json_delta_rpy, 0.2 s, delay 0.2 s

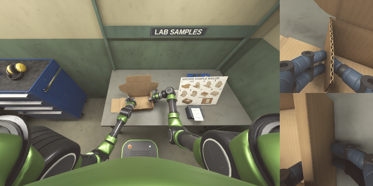R 533 -118 36, 10 33 -94, 12 -94 -32, 7, tips 0 -10 143, 12 14 146, -12 15 146. L 549 108 41, 74 28 -61, 37 -93 3, 0, tips 0 10 145, 12 -7 145, -12 -8 147. Base. Head 0 58. Camera 101 0 887, 53 0 -85, 0 -100 0

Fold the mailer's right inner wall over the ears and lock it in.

{"right": {"position": {"x": -0.5, "y": 0.5, "z": 0.1}, "rotation": {"roll": -1.4, "pitch": -0.1, "yaw": -0.5}, "grip": 0.00, "thumb": {"thumb_x": 0.0, "thumb_y": -1.0, "thumb_z": 0.0}}, "left": {"position": {"x": -1.7, "y": 2.3, "z": 2.2}, "rotation": {"roll": -0.7, "pitch": 2.2, "yaw": -0.8}, "grip": 0.23, "thumb": {"thumb_x": 0.0, "thumb_y": 15.7, "thumb_z": -0.1}, "index": {"index_x": 0.0, "index_y": -14.8, "index_z": 0.8}, "middle": {"middle_x": 0.0, "middle_y": -17.2, "middle_z": -1.0}}}
